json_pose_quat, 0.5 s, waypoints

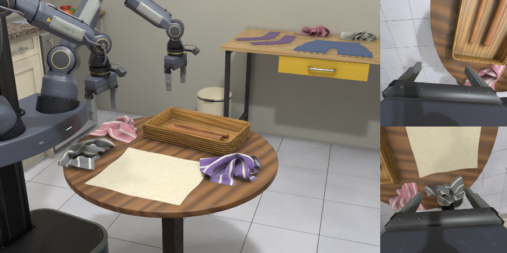R 377 14 183, 0 0 -100, 0 -100 0, 110. L 399 471 148, 0 0 -100, 0 -100 0, 110. Camera 1275 -1134 731, -42 82 -39, 89 45 0
{"right": {"position": [0.377, 0.014, 0.183], "rotation": [0.000, 1.000, 0.000, 0.000], "gripper": 0.110}, "left": {"position": [0.399, 0.471, 0.148], "rotation": [0.000, 1.000, 0.000, 0.000], "gripper": 0.110}}

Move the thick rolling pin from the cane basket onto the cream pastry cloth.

{"right": {"position": [0.378, -0.004, 0.180], "gripper": 0.098}, "left": {"position": [0.416, 0.455, 0.142], "gripper": 0.098}}
